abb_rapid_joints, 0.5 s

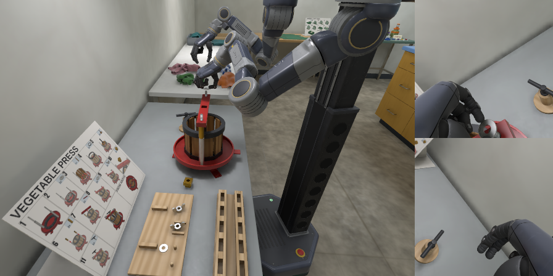R joints 106 48 -59 109 69 -92 -23, 341 -461 362, 0 0 -100, 99 12 0, 46, tips 15 16 124, 24 77 125, 7 77 125, -10 40 66, -22 39 60. L joints -21 53 -67 88 16 -92 76, 369 -207 300, -4 -12 -99, -97 26 0, 10, tips 18 -28 107, 18 -64 108, 6 -44 67, -10 -42 60, -21 -40 54. Torso joints 712. Base. Camera 548 718 666, -17 -82 -55, -98 19 1
T_ROB_R: MoveAbsJ [106.2,48.3,-58.5,109.2,68.9,-92.3,-23.1], vmax, fine, tool0;
T_ROB_R: g_MoveTo 45.9;
T_ROB_R: Set_thumb [15.2,16.3,124.0];
T_ROB_R: Set_index [23.6,77.3,125.3];
T_ROB_R: Set_middle [6.6,77.2,125.0];
T_ROB_R: Set_ring [-9.9,40.4,66.0];
T_ROB_R: Set_little [-21.6,38.7,59.7];
T_ROB_L: MoveAbsJ [-20.6,53.3,-67.2,87.8,15.5,-91.9,76.4], vmax, fine, tool0;
T_ROB_L: g_MoveTo 10.3;
T_ROB_L: Set_thumb [17.9,-28.4,107.1];
T_ROB_L: Set_index [17.5,-63.5,108.4];
T_ROB_L: Set_middle [6.1,-44.0,67.3];
T_ROB_L: Set_ring [-10.1,-41.7,59.9];
T_ROB_L: Set_little [-21.2,-40.3,54.0];
Set_torso [711.6];
Set_base [0.0,0.0,0.0];

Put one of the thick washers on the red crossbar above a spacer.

T_ROB_R: MoveAbsJ [106.1,48.4,-58.5,109.1,68.9,-92.4,-23.0], vmax, fine, tool0;
T_ROB_R: Set_thumb [15.3,15.6,124.0];
T_ROB_R: Set_index [23.5,77.4,125.3];
T_ROB_R: Set_middle [6.5,77.2,125.0];
T_ROB_R: Set_ring [-10.0,40.4,65.6];
T_ROB_R: Set_little [-21.4,38.6,59.7];
T_ROB_L: MoveAbsJ [-19.7,51.5,-69.8,86.2,14.2,-88.5,77.7], vmax, fine, tool0;
T_ROB_L: g_MoveTo 0.0;
T_ROB_L: Set_thumb [17.8,-30.5,105.9];
T_ROB_L: Set_index [17.9,-59.4,106.5];
T_ROB_L: Set_middle [6.2,-43.9,66.9];
T_ROB_L: Set_ring [-10.3,-42.0,59.4];
T_ROB_L: Set_little [-21.5,-40.1,53.3];
